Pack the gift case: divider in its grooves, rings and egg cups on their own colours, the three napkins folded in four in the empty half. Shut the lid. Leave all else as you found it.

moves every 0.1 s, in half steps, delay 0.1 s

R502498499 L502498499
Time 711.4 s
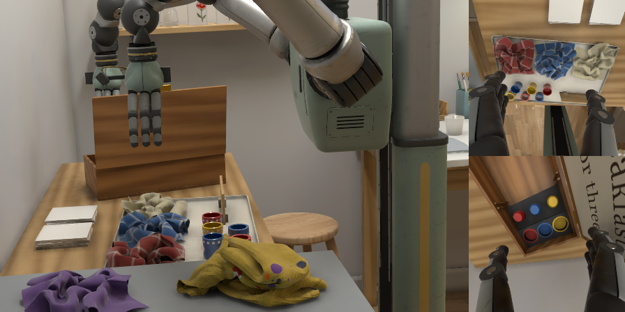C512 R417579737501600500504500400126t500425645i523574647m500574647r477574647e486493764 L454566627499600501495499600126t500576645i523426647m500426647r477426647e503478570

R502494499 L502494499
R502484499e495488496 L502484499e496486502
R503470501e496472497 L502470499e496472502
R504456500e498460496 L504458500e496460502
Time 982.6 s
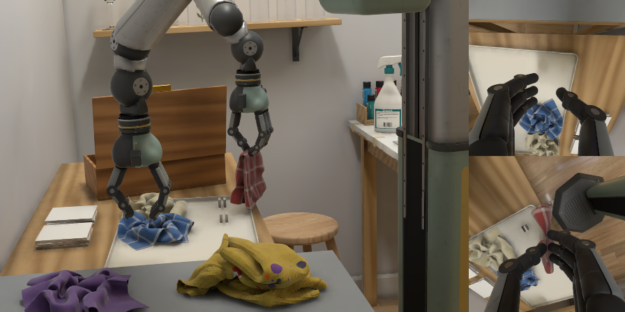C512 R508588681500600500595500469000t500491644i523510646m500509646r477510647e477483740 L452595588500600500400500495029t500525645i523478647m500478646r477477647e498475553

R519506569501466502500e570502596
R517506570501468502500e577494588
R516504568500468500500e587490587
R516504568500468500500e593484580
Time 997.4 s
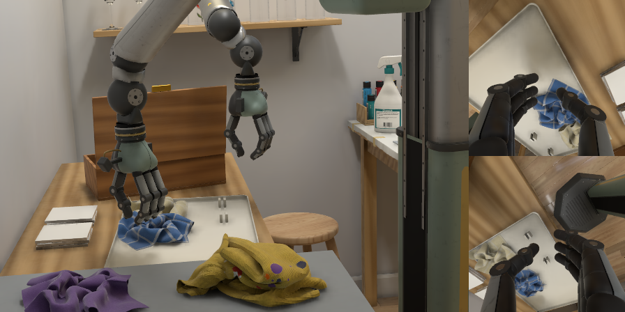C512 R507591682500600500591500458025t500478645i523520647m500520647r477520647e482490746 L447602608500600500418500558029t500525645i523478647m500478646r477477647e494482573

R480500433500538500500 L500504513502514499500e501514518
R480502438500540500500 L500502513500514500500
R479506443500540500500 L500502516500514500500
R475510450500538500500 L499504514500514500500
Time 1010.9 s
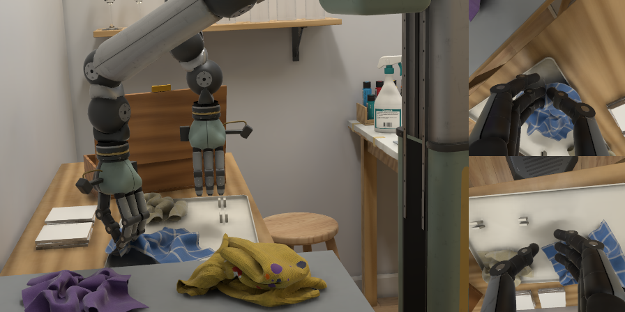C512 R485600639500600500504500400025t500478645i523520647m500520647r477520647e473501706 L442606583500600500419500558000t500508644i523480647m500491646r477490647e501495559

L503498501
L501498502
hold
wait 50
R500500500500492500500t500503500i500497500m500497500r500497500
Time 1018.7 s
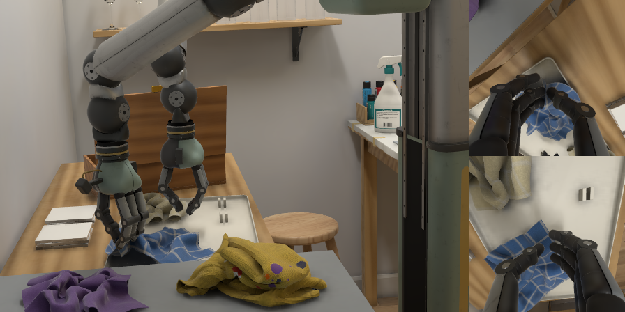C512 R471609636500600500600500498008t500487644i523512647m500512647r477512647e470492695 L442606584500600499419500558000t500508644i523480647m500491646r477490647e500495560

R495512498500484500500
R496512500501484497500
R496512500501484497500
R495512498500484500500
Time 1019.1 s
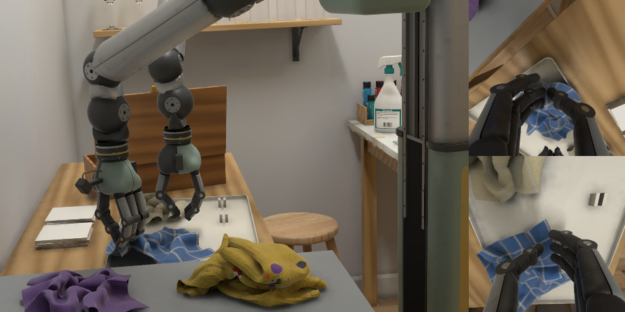C512 R469612635501600500599499511008t500487644i523512647m500512647r477512647e470493693 L442606584500600500419500558000t500508644i523480647m500491646r477490647e500495560

R495512498500484500500
R496512500499484498500
R496512500499486498500
R497514499500492500500
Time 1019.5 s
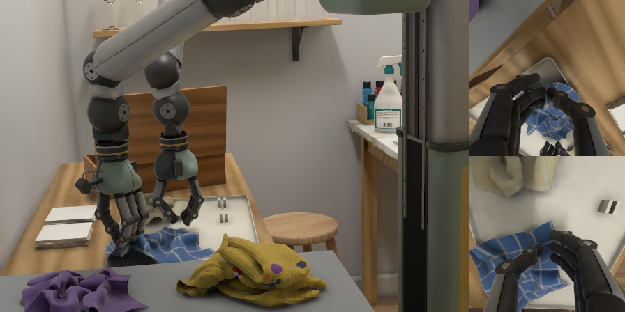C512 R468615635502600500597498523008t500487644i523512647m500512647r477512647e470494691 L442606583500600500419500558000t500508644i523480647m500491646r477490647e500495560

R500516500501496502500
R503516501
R501514502
R501512502
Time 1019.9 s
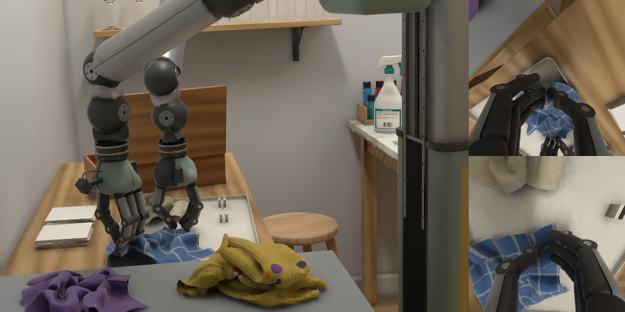C512 R467619635502600501596498527008t500487644i523512647m500512647r477512647e471496689 L442606583500600500419500558000t500508644i523480647m500491646r477490647e500495560

R503508501
hold
hold
hold
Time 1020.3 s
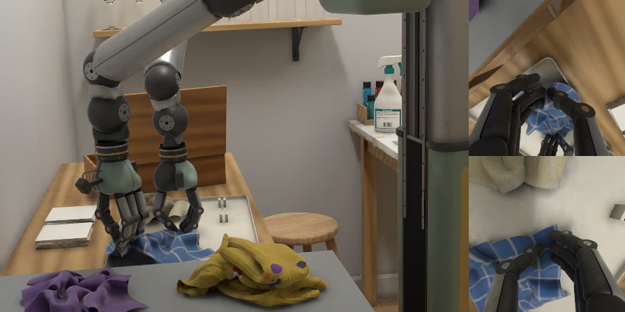C512 R467621635502600501596498527007t500487644i523512647m500512646r477512647e472497688 L442606583500600500419500558000t500508644i523480647m500491646r477490647e500495560

hold
hold
hold
hold
hold
Rm500500499
hold
Rr500501500
hold
Rm500500501
hold
Rt500500501
hold
Rt500499501
Rr500499500
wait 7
Rt500498500
hold
hold
hold
hold
hold
Rm500501500
hold
hold
hold
hold
Rt500500501
hold
hold
hold
hold
R503502501 L504500503500502500500
R504502500 L504500503500506500500
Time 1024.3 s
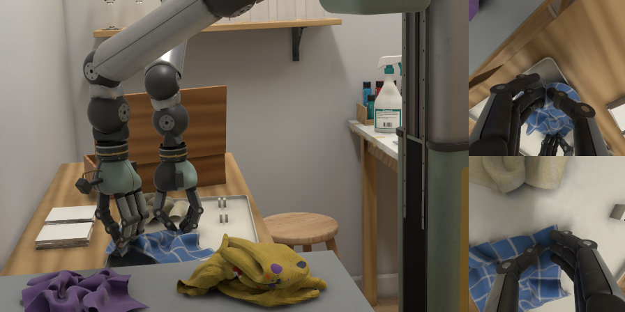C512 R467621635502600501596498527008t500487645i523512647m500512647r477512647e472497688 L442606583500600500419500558000t500508644i523480647m500491646r477490647e500495560

R510502502 L504502503500510500500
R514504501499502498500 L502504504500512500500
R521504500499504498500e502502495 L505504504500514500500
R527504499500504500500 L505502504500514500500
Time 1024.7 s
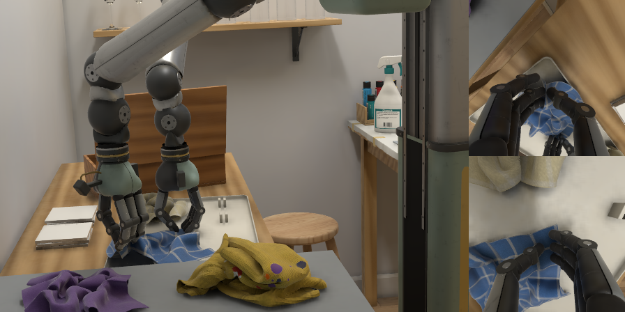C512 R468621635502600500597498526008t500487645i523512647m500512647r477512647e472497689 L442607584500600499423500564000t500508644i523480647m500491646r477490647e500496561

R529504498502504499500t500498500 L504502503501512502500
R530504500501506497500 L502504504501512502500
R530504500r500501500 L502504504500512500500
R528504501499504498500 L503504505500514500500
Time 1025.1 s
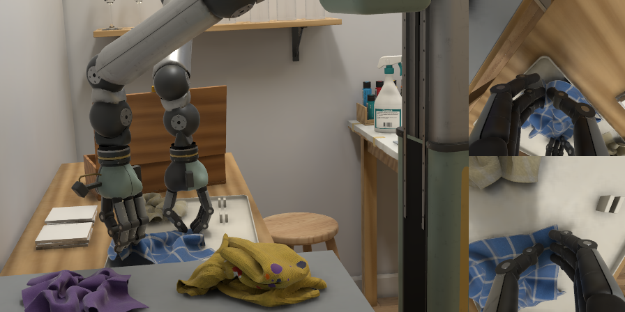C512 R474621634502600501597498522009t500486645i523512647m500512647r477511647e472497688 L442609585500600500430500571000t500508644i523480647m500491646r477490647e500496561

R528504501500506500500 L505504504500514500500
R530504500500506500500 L504504503500512500500
R529504498499504498500t500500501 L504504503500512500500
R530504500501504497500 L504504503500512500500
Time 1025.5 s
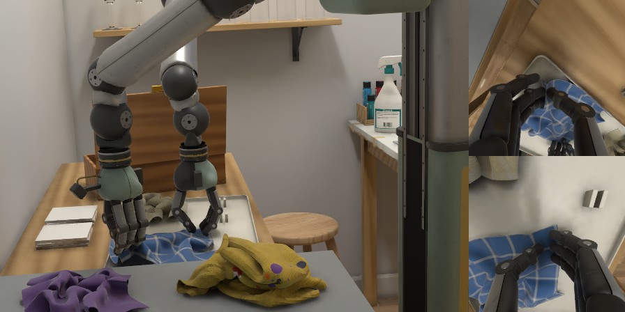C512 R479621634502600500598498518009t500485645i523512647m500512647r477512646e473498689 L442610585500600500437500578000t500508644i523480647m500491646r477490647e500496563

R530504500502504499500 L503506505500512500500
R530504500500506500500 L503508505500514500500
R530504500499506498500 L505508504500514500500
R528504501 L504506503500512500500
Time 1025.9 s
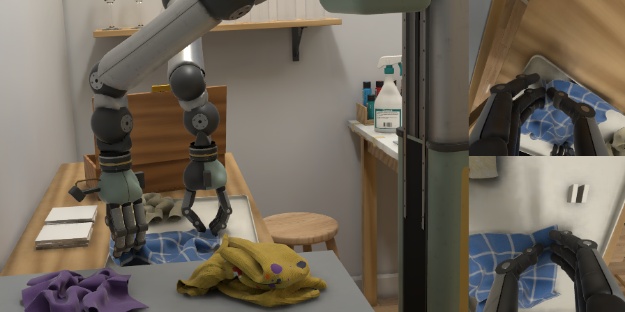C512 R484621634502600500599498515008t500486645i523512647m500512647r477512647e473500689 L442612586500600500445500584000t500508644i523480647m500491646r477490647e500497565

R529504498501504497500 L504508503500512500500
R530504497502506499500 L503508505500514500500
R530504500500506500500 L503508505500514500500
R530504500499504498500t500501500 L504506503500512500500
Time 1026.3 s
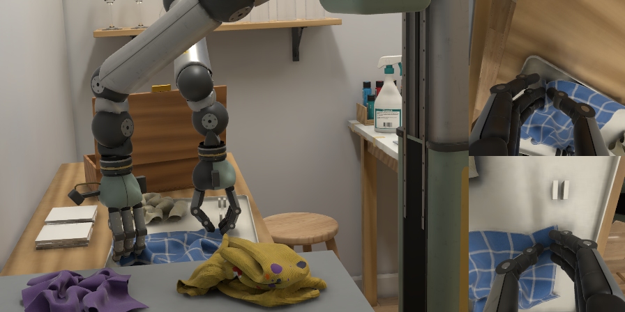C512 R489621633502600501599498511008t500486645i523512647m500512647r477512647e474501689 L442614587500600500454500589000t500508644i523480647m500491646r477490647e499497567

R530504500499504498500 L504508503500512500500
R529504498499506498500 L503508505501512502500
R529504498 L503508505500514500500
R527504499502504499500t500499500 L504506503500514500500
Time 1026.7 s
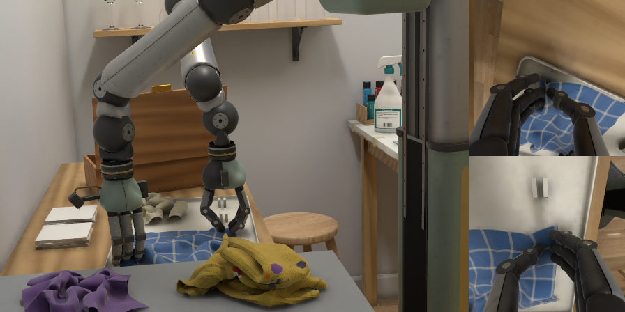C512 R494621633502600500600498507008t500487645i523512647m500512647r477512647e474503689 L442616588500600500462500593000t500508644i523480647m500491646r477490647e499499568

R523504501502504499500 L503504505500510500500
R519504501 L503504501500506500500
R513504502499502498500 L503500501500504500500
hold
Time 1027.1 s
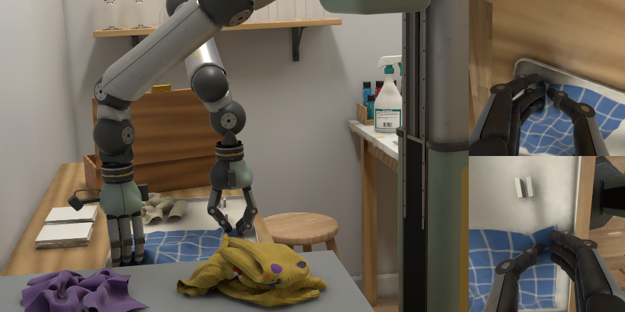C512 R497621632502600500600498505008t500486645i523512647m500512647r477512647e475504689 L442618588500600500469500595000t500508644i523480647m500491646r477490647e499500571

L503498501
Rt500499501
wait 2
L504500500500502500500
L504504500500504500500
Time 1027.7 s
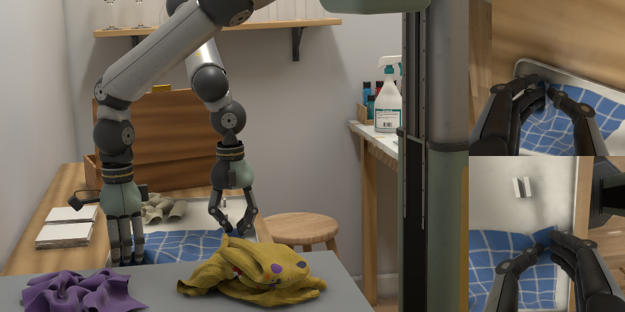C512 R497621632502600500600498504008t500486645i523512647m500512647r477512647e475504689 L442618588500600500469500595000t500508644i523480647m500491646r477490647e499500571

L503506501500506500500
L503506501500506500500
Rt500499501 L504506498
L504506498500504500500
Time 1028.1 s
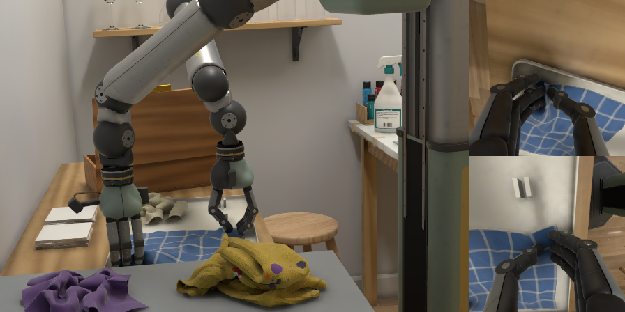C512 R497621632502600500600498504008t500486645i523512647m500512647r477512647e475504689 L442619588500600500473500596000t500508644i523480647m500491646r477490647e500501573

hold
hold
Lt500509501i500499501m500494501r500496499
Lt500508500i500496501m500495500
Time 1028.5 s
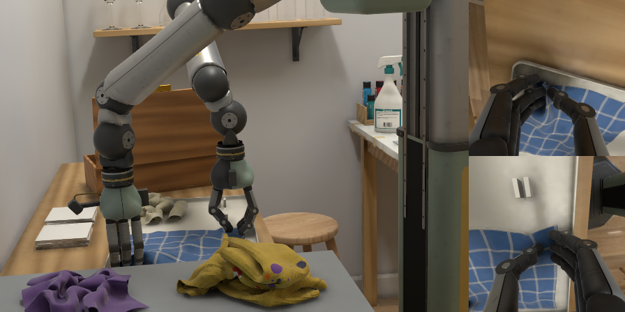C512 R498621632502600500600498504008t500486645i523512647m500512647r477512647e475504689 L442620588500600500475500597000t500509644i523480647m500491645r477490647e500501574

Lt500508500i500493501
Lt500509501m500495500r500495500
Lt500510501m500494501r500494500
Lt500510501i500492501m500494501r500494501
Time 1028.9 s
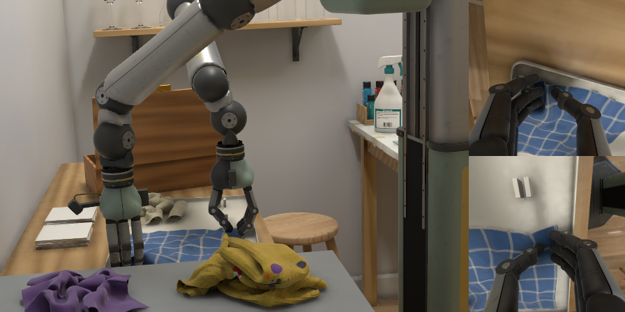C512 R497621632502600500600498504008t500486645i523512647m500512647r477512647e475504689 L442620588500600500475500597012t500517644i523479647m500487646r477486646e500501574

Li500492501m500494501r500493501
Lm500494501r500493501
Li500495501m500494500
Li500499501
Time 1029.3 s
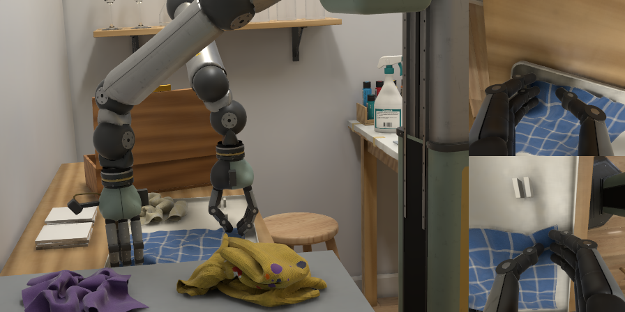C512 R497621632502600500600498504008t500486645i523512647m500512647r477512647e475504689 L442620588500600500475500597026t500524644i523474647m500480646r477479647e500501573

Li500503501
Li500504501
Li500504501
Li500505501
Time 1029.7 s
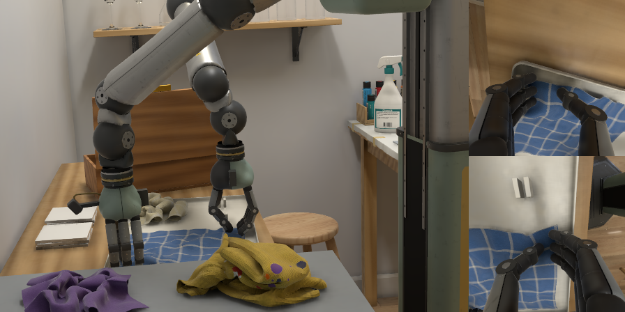C512 R497621632502600500600498504008t500486645i523512647m500512647r477512647e475504689 L442619588500600500475500597032t500526645i523475647m500476646r477476647e500501573

Rt500497501i500502500m500501500r500501500 L505502502
R503502501t500493501i500505500m500505500r500505500 L505498502i500503500
R503498501t500488501i500508500m500508500r500508500 L506490503
R503492501t500484500i500509500m500510500r500510500 L507478501
R503484501t500485500i500507500m500507500r500507500 L508470498501496502500
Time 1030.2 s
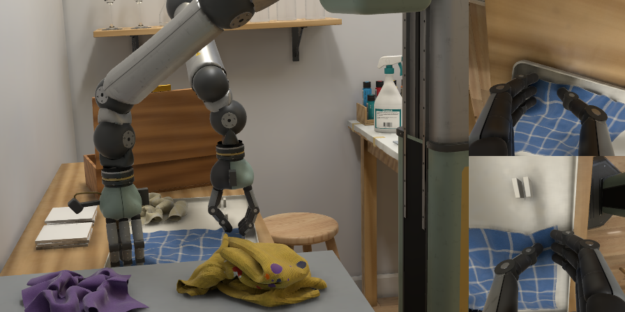C512 R498620632503600500600497505015t500483645i523516647m500516647r477516647e475504689 L443619588500600500475500597033t500526645i523478648m500476646r477476647e500500572

R502480499t500494499 L513470500501488502500
R500480500t500501500 L519476501500480500500
R496480500t500504500 L522482504500470500500
R489480501501502502500t500504500e492482498 L524486503500464500500
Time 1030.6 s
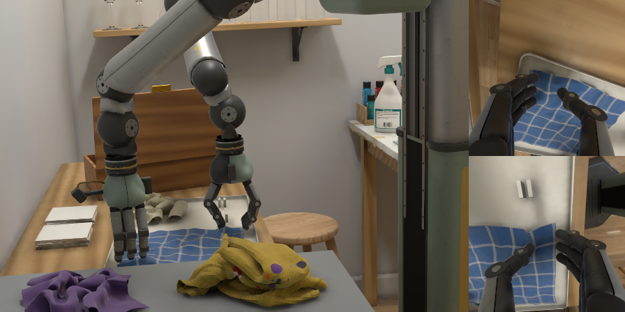C512 R497617632503600500600497505033t500471645i523523647m500523647r477523647e474502690 L445613588500600500467500594033t500526645i523479648m500476646r477476647e499496564

R481484499 L527486504500462500500
R476486497501504502500 L529486503500462500500
R471486497 L528488501500460500500
R470486500498504501500 L528488501499460498500
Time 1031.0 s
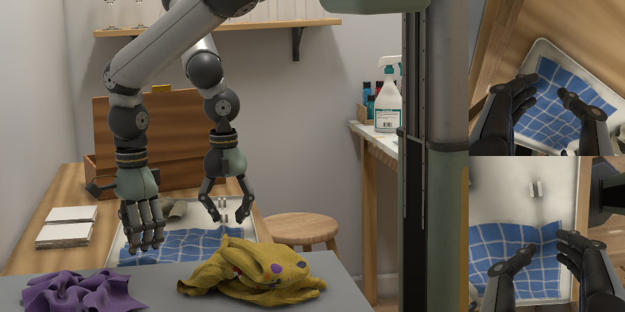C512 R493613632502600500600498503030t500475645i523523647m500523647r477523647e473499690 L450610589499600500442500581033t500526645i523479648m500476646r477476647e502495556

R470488498499504503500 L527488504500462500500
R470488498499504503500 L528488505500462500500
R471488497500504500500 L527492504500462500500
R470490498500504500500 L526496502499462498500
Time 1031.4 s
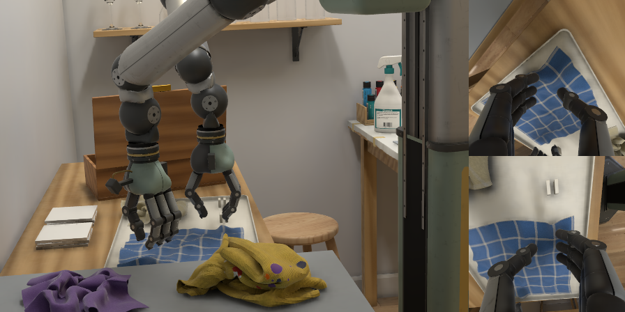C512 R486611631501600500600499500030t500475645i523523647m500523647r477523647e472497691 L455608589500600500421500561033t500526645i523479648m500476646r477476647e505496550

R470496498500504500500 L526502502499462498500
R470502498500504500500 L525506505499462498500
R467506497499504498500 L524508503499462498500
R470506498 L522506502500462500500
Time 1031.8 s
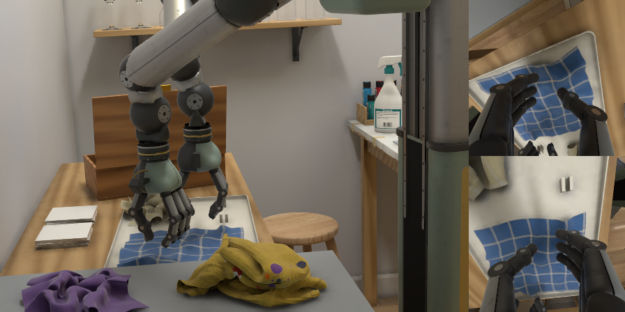C512 R479610631501600500600499497030t500475645i523523647m500523647r477523647e471495691 L461609590501600500407501536033t500526645i523479648m500476646r477476647e507499547

R470506500501502497500 L525508505500462500500
R474506498501502497500 L522506504500464500500
R481504499499502498500 L519506501499472498500
R488502499 L514502501499482498500
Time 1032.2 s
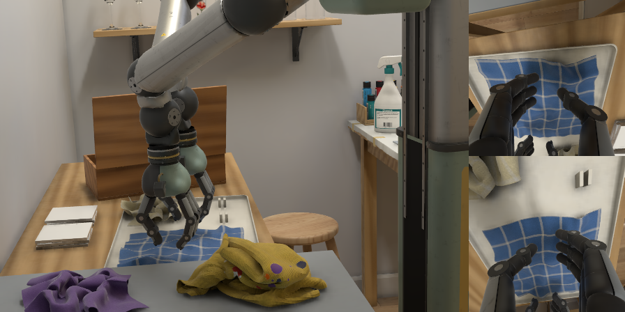C512 R473612630503600500600497495030t500475645i523523647m500523647r477523647e471496690 L465611590501600500400501508033t500526645i523479648m500476646r477476647e511503545

L508500502500490500500
hold
hold
hold
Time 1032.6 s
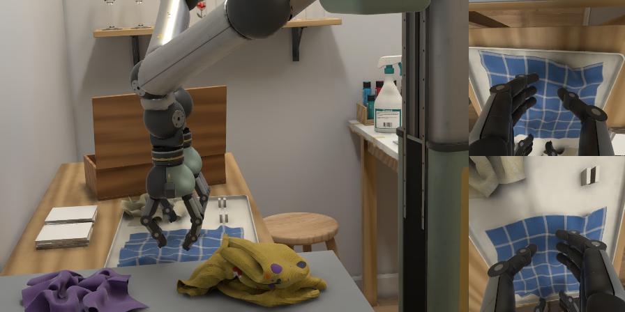C512 R471612630504600500600496494030t500475645i523523647m500523647r477523647e471496690 L467611590502600500400502499033t500526645i523479648m500476646r477476647e512504544

R501498502
hold
hold
R500498504
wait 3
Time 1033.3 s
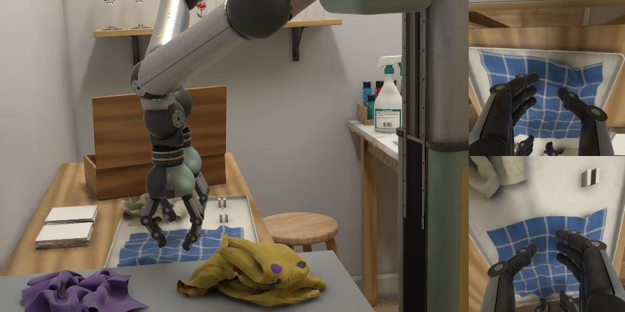C512 R471612630503600500600496494030t500475645i523523647m500523647r477523647e471496690 L467611590502600500400502499033t500526645i523479648m500476646r477476647e512504544

R505504502 L504504500
R506510503501500502500 L507510501498500501500
R509518504500500504500 L511518499
R509522504500500504500 L510522497499500503500
R509522504500500504500 L508522498
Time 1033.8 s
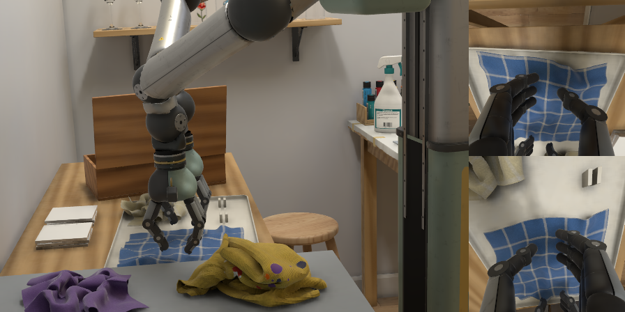C512 R471615631502600500600498494030t500475645i523523647m500523647r477523647e472497690 L468614590502600500400502499033t500526645i523479648m500476646r477476647e512505545

R506520503 L507520501501500502500
R503516501 L504516503
R501514502e503504489 L503512501
R503510501 L503510501
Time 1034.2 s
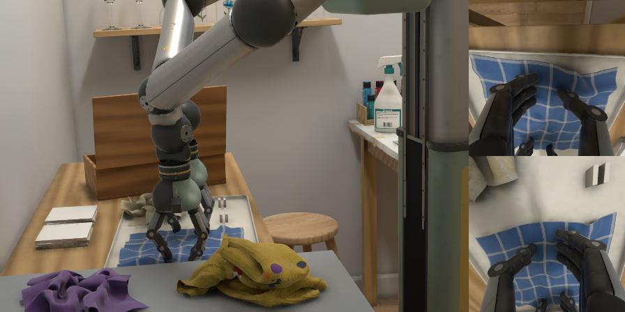C512 R472619631500600500600500494030t500475645i523523647m500523647r477523647e473500689 L469618590500600500400500499033t500526645i523479648m500476646r477476647e513507545

R503506501 L501508502
hold
R501502502
hold
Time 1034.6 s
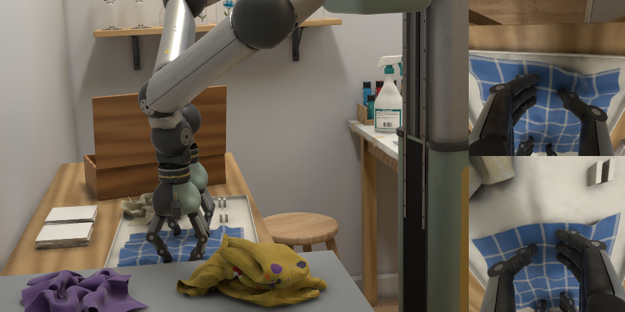C512 R473621631500600500600500494030t500475645i523522646m500522646r477523647e474500688 L469620590500600500400500499033t500526645i523479647m500476646r477476647e513508546

Ri500501500m500501500
hold
hold
R501504502
Ri500502501
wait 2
Rt500509500i500496501m500496501r500496501
hold
Rt500509500i500496501m500495500r500496501
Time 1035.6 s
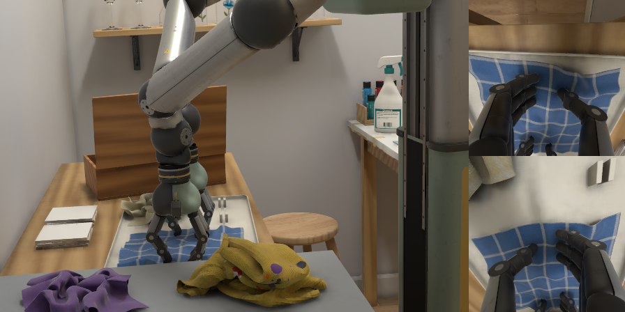C512 R473621631500600500600500494025t500478645i523521647m500522647r477521647e474500688 L469620590500600500400500499033t500526645i523479647m500476646r477476647e513508546

Rt500510499i500496501m500494500r500496501
Rt500510499i500496501m500494500r500495501
Rt500509498i500495500m500494499r500495500
Ri500495500m500493499r500494500
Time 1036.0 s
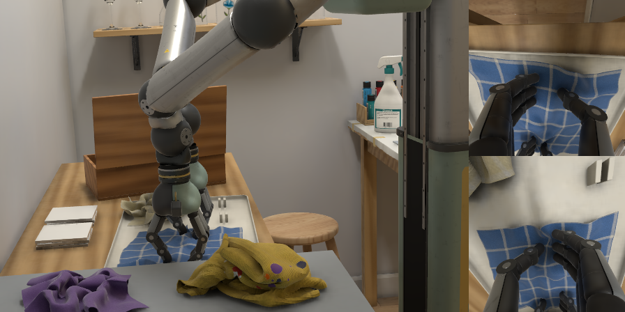C512 R473621631501600500600499494009t500489645i523516647m500515647r477516647e474500688 L469620590500600500400500499033t500526645i523479647m500476646r477476647e513508546

Ri500494499m500493498r500495499
Ri500496500m500493499
Rm500493498r500498500
hold
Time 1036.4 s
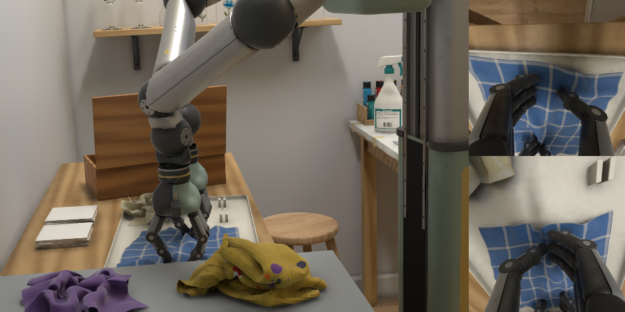C512 R473621631500600500600500494000t500492644i523510646m500510646r477510646e474500688 L469620590500600500400500499033t500526645i523479647m500476646r477476647e513508546

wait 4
Lt500492501i500504501m500504501r500504501
hold
Lt500492501i500505500m500505501r500504501
Lt500490499i500506500m500506499r500505500
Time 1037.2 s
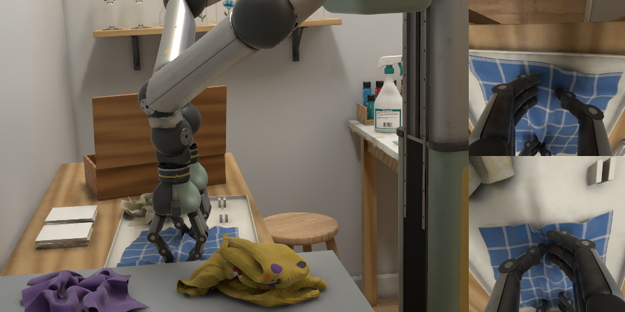C512 R473621631500600500600500494000t500492644i523509646m500509646r477509646e474500688 L468620590500600500400500499025t500521646i523482648m500478647r477478648e513508546

Lt500489498i500506499m500507499r500505500
Lt500489498i500506499m500507499r500506500
L504504498t500491498m500506499r500506500
Lm500506499r500506500
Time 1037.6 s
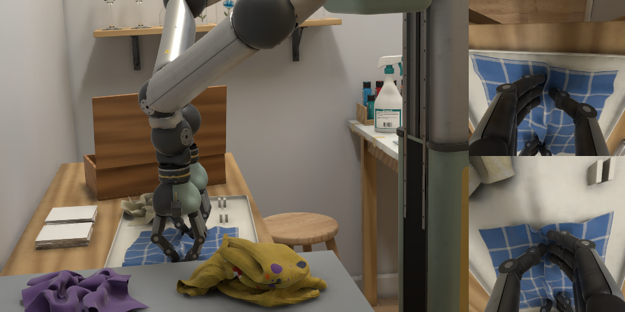C512 R473621631500600500600500494000t500492644i523509646m500509646r477509646e474500688 L469620590500600500400500499007t500510644i523488647m500486646r477484647e513508546

Lm500507498r500505500
hold
Lm500507498
Lm500507498
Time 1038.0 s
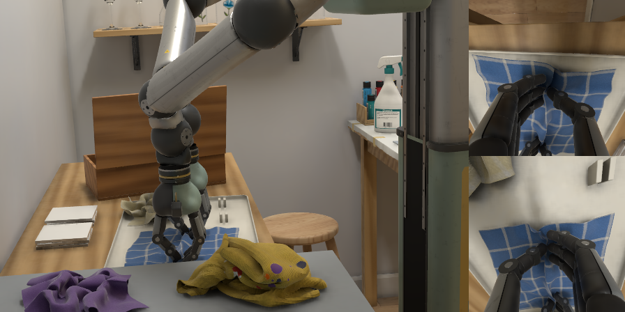C512 R473621631500600500600500494000t500492644i523509646m500509646r477509646e474500688 L469620590500600500400500499004t500509644i523490647m500487646r477490647e513508546

hold
Lm500507498
hold
R502500504 L502500499m500508498
R502498504 L502498499
R501496502 L500496500
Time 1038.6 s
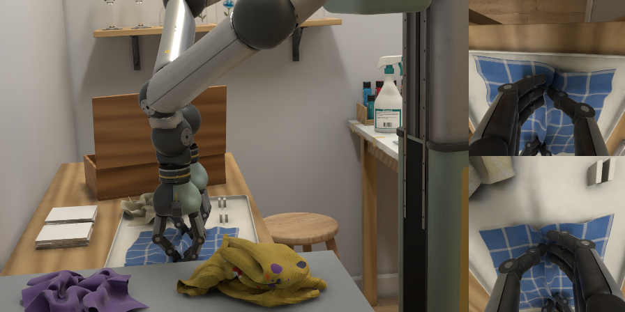C512 R473621631500600500600500494000t500492644i523509646m500509646r477509647e474500688 L469620590500600500400500499003t500509644i523490647m500488647r477490647e513508546

R501492502 L500492500
R501490502 L503490501
R501490502 L503490501
L503492501
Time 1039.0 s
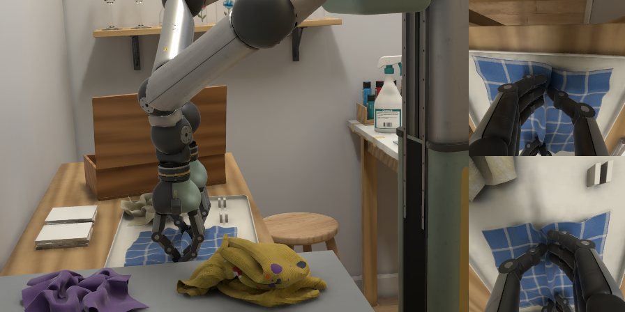C512 R472620631500600500600500494000t500492644i523510647m500509646r477510647e473500689 L469619590500600500400500499003t500509644i523490647m500488647r477490647e513507545

R503496501
hold
hold
hold
hold
hold
Lm500508497
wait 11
R501492502500498500500 L504492503
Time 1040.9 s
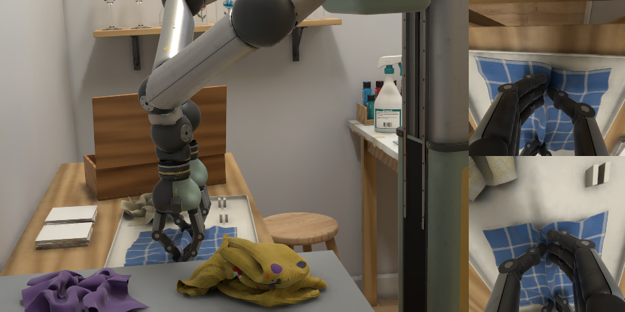C512 R473619631500600500600500494000t500492644i523510647m500509646r477510647e473499689 L469618589500600500400500499003t500509644i523490647m500488647r477490647e513507545

R499486503500496500500 L505486502
R496478502500494500500 L506480503
R496474502500494500500 L508476502
R497472504500494500500 L509472504
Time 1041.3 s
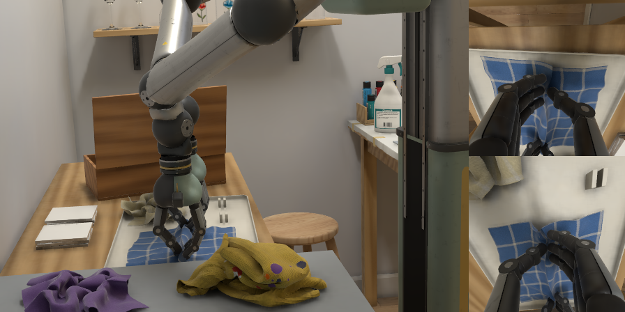C512 R472616631500600500600500498000t500492644i523510647m500509646r477510647e472498690 L470615590500600500400500499003t500509644i523490647m500489647r477490647e513506544

R499470503500494500500 L508470502
R503466501 L508466502
R505462502 L508462502
R507466501 L507466501
